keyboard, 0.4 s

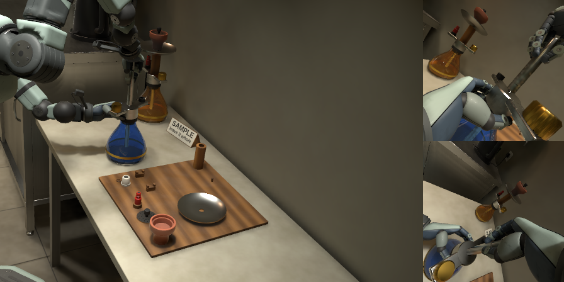R -173 559 1396, 2 100 0, 21 0 98, 7, tips 12 27 105, 19 44 105, 4 51 105, -8 36 47. L -171 678 1397, 92 0 -40, -40 1 -92, 50, tips 13 -7 104, 18 -69 106, 4 -69 105, -10 -67 102. Base. Camera 834, 7 46 88, 99 -15 0

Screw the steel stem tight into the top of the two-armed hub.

R> d3 w2 e44 x7 L> x15
